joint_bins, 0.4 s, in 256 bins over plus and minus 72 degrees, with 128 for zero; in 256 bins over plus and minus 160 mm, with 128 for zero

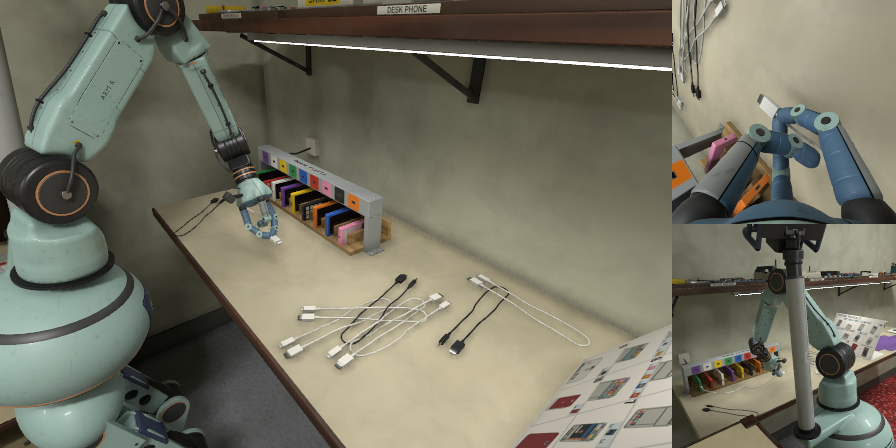R joints -17 28 123 125 -47 155, 383 -27 59, 5 -58 -81, 1 81 -58, 11, tips 0 29 102, 5 -3 141, -5 -3 141. Torso joints 287. Base. Camera 2 -806 536, 54 70 -46, 80 -60 1

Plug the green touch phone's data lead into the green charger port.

116 107 140 110 137 110 29 128 128 128 128 128 128 128 128 128 128 128 128 128
